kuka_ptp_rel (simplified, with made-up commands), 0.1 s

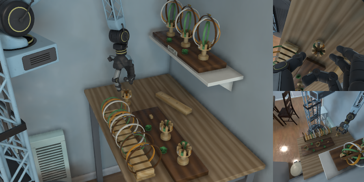R joints -7 57 -9 117 -3 6 -1, 599 -39 131, 1 -13 -99, 99 11 -1, 76, tips 0 -53 176, 30 66 178, 0 46 179, -30 -25 119. Torso joints 781. Base. Camera -366 -1114 949, 60 61 -51, 71 -70 0

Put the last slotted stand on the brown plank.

PTP_REL {A1 -0.05, A2 0.00, A3 -0.02, A4 -0.01, A5 0.01, A6 0.01, A7 0.02}
GRIP(75.7)
